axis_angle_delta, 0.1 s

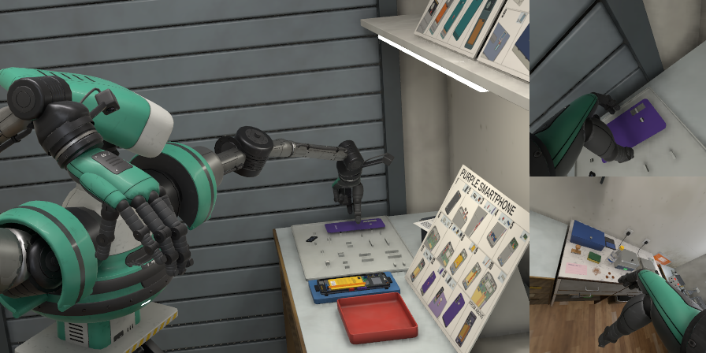R 414 -413 1301, 0 0 -100, 100 0 0, 96, tips 15 -12 123, 21 106 124, 4 106 125, -13 107 122, -28 104 102. L 170 897 897, 1 0 -100, 49 -87 1, 75, tips 15 -2 125, 24 -92 125, 7 -92 126, -10 -40 66, -21 -39 60. Base. Camera 997 -1182 1650, -45 85 -27, 89 44 -9

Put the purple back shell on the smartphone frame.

right position: 0.0 0.0 0.0
left position: 0.0 0.0 0.0; rotation: 0.81 0.35 -0.47 0.2; gripper: 7.5; thumb: 0.0 0.0 0.0; index: 0.0 0.0 0.0; middle: 0.0 -0.1 0.0; ring: -0.1 0.0 0.0; little: 0.0 0.0 0.0
base: 0.0 0.0 0.0
